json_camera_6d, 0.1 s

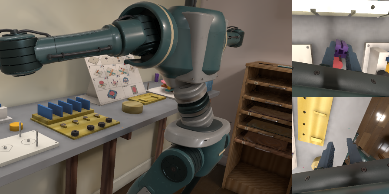R 125 -135 1387, -10 96 25, 99 12 -6, 29. L -630 112 656, -29 95 9, -68 -27 68, 23. Base. Camera 389, 10 -96 -25
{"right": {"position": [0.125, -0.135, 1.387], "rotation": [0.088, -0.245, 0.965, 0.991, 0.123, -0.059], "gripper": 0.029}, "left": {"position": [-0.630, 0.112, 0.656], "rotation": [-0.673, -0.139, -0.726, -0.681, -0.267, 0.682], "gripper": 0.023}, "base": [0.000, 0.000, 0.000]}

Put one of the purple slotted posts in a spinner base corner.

{"right": {"position": [0.125, -0.135, 1.387], "rotation": [0.088, -0.245, 0.965, 0.991, 0.123, -0.059], "gripper": 0.029}, "left": {"position": [-0.630, 0.107, 0.654], "rotation": [-0.673, -0.139, -0.726, -0.681, -0.267, 0.682], "gripper": 0.012}, "base": [0.000, 0.000, 0.000]}
